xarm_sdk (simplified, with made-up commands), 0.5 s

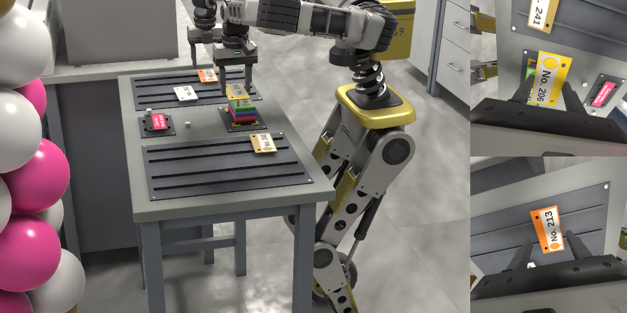R 376 -332 54, 0 0 -100, -100 1 0, 67. L 357 47 110, 0 0 -100, 100 1 0, 55. Base. Camera 678 1692 765, -17 -87 -46, -98 20 -1
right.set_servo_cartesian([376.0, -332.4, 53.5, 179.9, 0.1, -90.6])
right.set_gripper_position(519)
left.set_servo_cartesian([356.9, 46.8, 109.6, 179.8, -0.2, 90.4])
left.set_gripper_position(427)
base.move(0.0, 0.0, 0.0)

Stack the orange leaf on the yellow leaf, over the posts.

right.set_servo_cartesian([376.0, -332.4, 53.4, 179.8, 0.0, -90.6])
left.set_servo_cartesian([331.2, 19.5, 110.0, 180.2, 0.1, 89.9])
left.set_gripper_position(380)
